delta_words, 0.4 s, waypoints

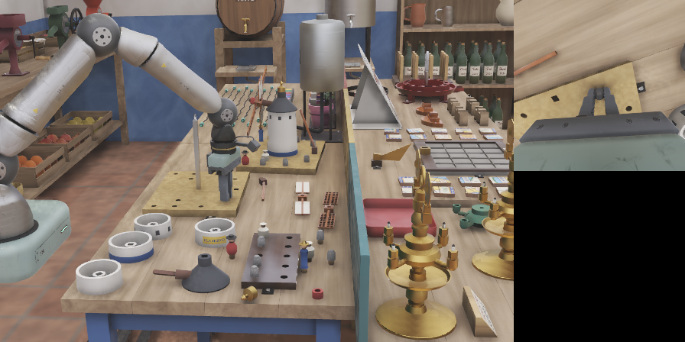R -98 611 1701, 0 100 0, -35 0 -94, 16. Base. Camera 647, -1 31 95, 100 3 0

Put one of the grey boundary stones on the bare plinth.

R down 2 open 14 B500500500
